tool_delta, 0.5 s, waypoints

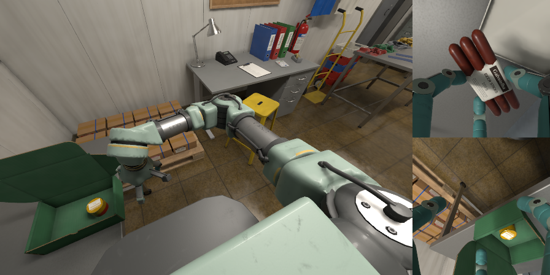R -221 484 228, -23 97 8, -69 -10 -72, 104, tips 0 -59 146, 52 31 147, -51 30 147. L -637 513 -196, -3 100 2, -21 1 -98, 49, tips 0 41 147, 24 -16 146, -22 -16 146. Base. Camera 648, 0 74 67, 100 0 0

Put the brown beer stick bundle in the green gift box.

R500499500500500500501t500500500i500500500m500500500 L488321502504496575485t500487497i498507498m506510497 B500500500
